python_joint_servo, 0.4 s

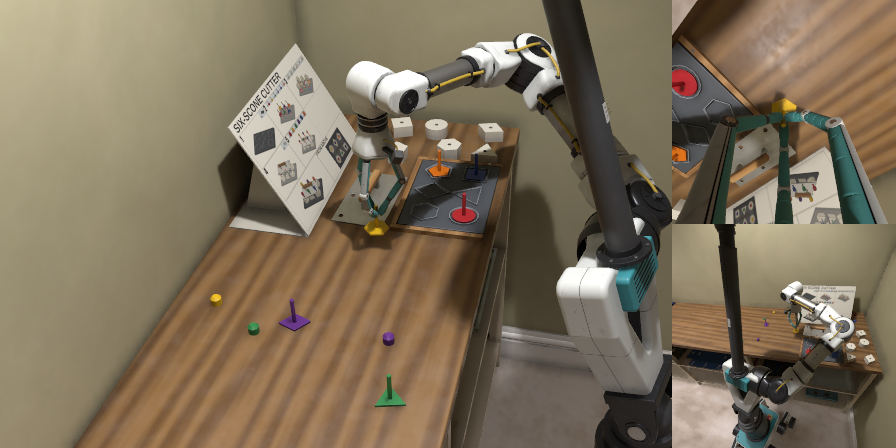R joints 141 31 -93 104 119 -96 39, 609 -61 90, 1 1 -100, 82 57 1, 4, tips 0 -8 200, 6 4 200, -9 5 199. Torso joints 123. Base. Camera -119 1110 1074, 47 -66 -59, -84 -53 -7
arm.servo_j([2.465, 0.541, -1.620, 1.816, 2.081, -1.675, 0.681])
arm.gripper.move(0.004)
arm.move_thumb(0.000, -0.008, 0.200)
arm.move_index(0.006, 0.004, 0.200)
arm.move_middle(-0.009, 0.005, 0.199)
torso.move(0.123)
base.move(0.000, 0.000, 0.000)

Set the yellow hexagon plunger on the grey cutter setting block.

arm.servo_j([2.485, 0.799, -1.589, 1.972, 2.095, -1.769, 0.438])
arm.gripper.move(0.000)
arm.move_thumb(0.000, -0.003, 0.198)
arm.move_index(0.000, -0.001, 0.197)
arm.move_middle(-0.003, 0.001, 0.197)
